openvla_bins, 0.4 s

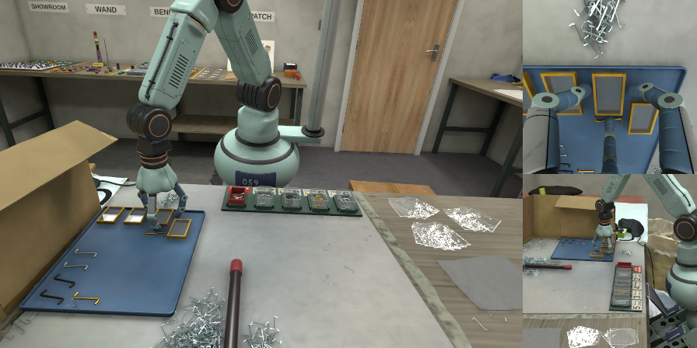R -255 109 794, -4 89 46, 86 27 -44, 60, tips 0 -38 146, 33 19 146, -33 19 146. Base. Camera 488, 4 -89 -45

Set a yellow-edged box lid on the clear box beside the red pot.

128 128 128 128 128 128 61 128 137 128 120 123 128 137 123 128 128 128 128
